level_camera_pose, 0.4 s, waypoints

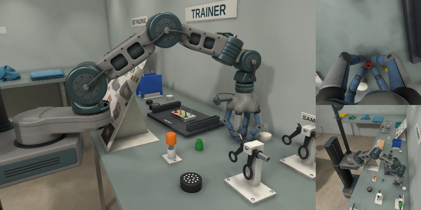R 280 370 773, 0 100 0, 58 -1 81, 31, tips 0 -25 157, 25 0 157, 0 25 158, -26 0 157. Base. Camera 390, -1 30 95, 100 5 0
R570593443500600500558499581031t500500500i500500500m500500500r500500500 B500500500

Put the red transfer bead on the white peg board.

R570592443501600500558499581020t500506500i495500500m500495500r505500500
